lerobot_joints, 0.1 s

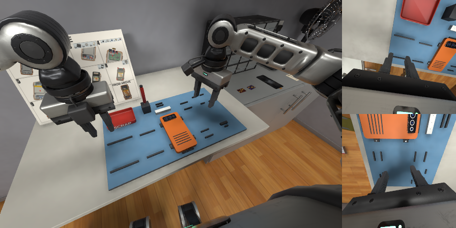R joints 81 53 -72 110 88 -102 -57, 419 -223 114, 1 0 -100, 92 39 1, 60. L joints 109 38 -98 121 104 -86 -89, 347 106 140, 0 0 -100, 16 -99 0, 32. Torso joints 384. Base. Head -15 47. Camera 117 -20 406, 65 -17 -74, -26 -97 0
{"right_j1.pos": 80.6, "right_j2.pos": 52.5, "right_j3.pos": -71.6, "right_j4.pos": 109.8, "right_j5.pos": 88.1, "right_j6.pos": -102.0, "right_j7.pos": -56.8, "right_grip.pos": 54, "left_j1.pos": 108.7, "left_j2.pos": 37.6, "left_j3.pos": -97.8, "left_j4.pos": 120.8, "left_j5.pos": 104.4, "left_j6.pos": -85.7, "left_j7.pos": -89.4, "left_grip.pos": 29, "t1.pos": 384.2, "forward.pos": 0.0, "left.pos": 0.0, "turn_left.pos": 0.0, "pan.pos": -14.9, "tilt.pos": 47.5}

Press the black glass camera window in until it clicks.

{"right_j1.pos": 80.0, "right_j2.pos": 57.3, "right_j3.pos": -70.6, "right_j4.pos": 110.3, "right_j5.pos": 88.6, "right_j6.pos": -102.1, "right_j7.pos": -61.1, "right_grip.pos": 54, "left_j1.pos": 108.7, "left_j2.pos": 37.6, "left_j3.pos": -97.8, "left_j4.pos": 120.8, "left_j5.pos": 104.4, "left_j6.pos": -85.7, "left_j7.pos": -89.4, "left_grip.pos": 29, "t1.pos": 384.1, "forward.pos": 0.2, "left.pos": 0.1, "turn_left.pos": 0.0, "pan.pos": -15.0, "tilt.pos": 47.4}
